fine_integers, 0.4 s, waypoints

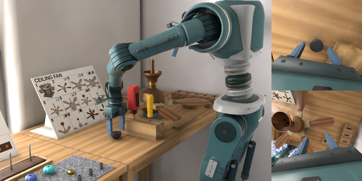R 445 -298 1101, 32 14 -94, 42 -91 0, 56. L 444 250 819, -1 0 -100, 0 -100 0, 76. Base. Camera -469 1431 1358, 55 -80 -23, -83 -56 -1
44517,-29803,110109,-29543,-6474,-5288,5604,44355,25038,81945,-31399,77,91,7597,0,0,0

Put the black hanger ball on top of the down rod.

44436,-29780,110074,-29540,-6476,-5287,5604,44385,25030,80713,-31394,95,36,7000,-3,-30,3
